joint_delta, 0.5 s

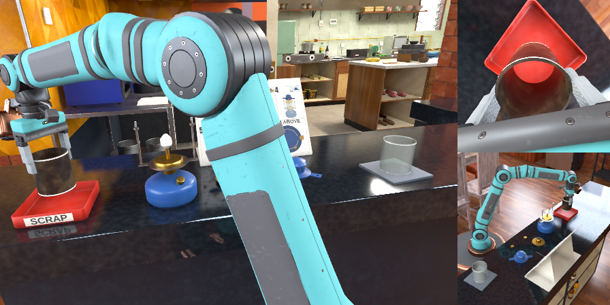R joints -24 17 80 0 82 -10, 769 309 938, 0 0 -100, -56 83 0, 89. Camera -83 282 1224, 80 -48 -36, -53 -85 -3

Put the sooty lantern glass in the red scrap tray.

R498498542500460502494
